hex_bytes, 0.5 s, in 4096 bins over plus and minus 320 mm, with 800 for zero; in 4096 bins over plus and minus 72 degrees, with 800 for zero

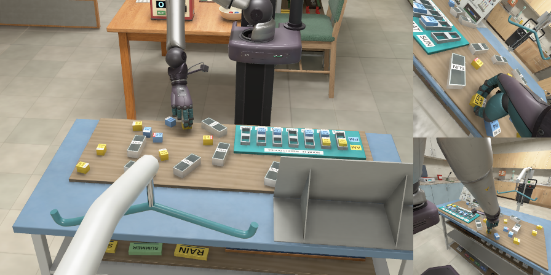R -77 997 1622, 0 100 0, 20 0 -98, 23, tips 15 26 125, 24 64 126, 6 65 126, -10 41 66, -21 39 59. Base. Camera 1037, 0 55 83, 100 0 0

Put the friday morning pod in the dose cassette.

82A81772480080384AEE580B83A7EA8007DC7F78027DC7F68017FF7E18048057EA800800800
